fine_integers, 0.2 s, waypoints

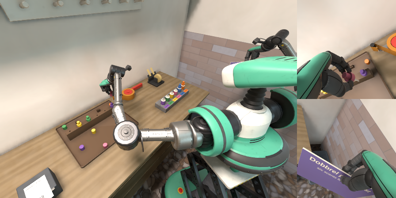R 395 -394 342, 0 0 -100, 94 -33 0, 0, tips 15 39 124, 24 52 126, 5 53 125, -10 43 56, -22 42 51. L 536 520 209, 1 0 -100, -83 -55 -1, 18, tips 15 -30 124, 24 -63 125, 6 -62 125, -10 -42 56, -22 -42 51. Base. Camera -177 538 717, 72 -27 -63, -34 -94 2
39493,-39407,34248,25643,18099,-5,0,1538,3897,12424,2408,5172,12586,538,5268,12525,-1007,4310,5594,-2185,4155,5081,53592,52044,20929,-27641,14829,-61,1785,1489,-2990,12389,2372,-6318,12499,593,-6232,12453,-1029,-4217,5612,-2193,-4162,5113,0,0,0

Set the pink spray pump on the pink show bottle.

39490,-39424,34263,25644,18102,2,0,1836,5699,11723,2092,4059,12133,514,4475,12095,-1037,4250,5620,-2146,4156,5079,54570,41994,22003,-27644,14981,-69,280,1712,-5070,11686,2244,-5139,12104,563,-5434,12156,-1068,-4230,5598,-2120,-4071,5249,-7,-18,-12
